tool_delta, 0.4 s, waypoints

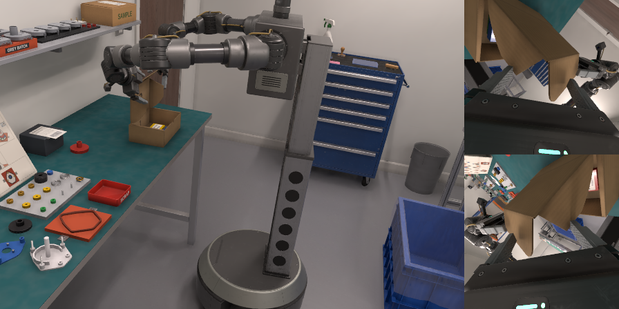R -279 557 1845, 9 52 -85, 45 74 50, 110. L -310 555 1679, 39 53 75, -23 -74 64, 110. Base. Camera 791, 5 44 90, 99 -11 0

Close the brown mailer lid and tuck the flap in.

R525509518482503496500 L525490517518503504500 B500500500
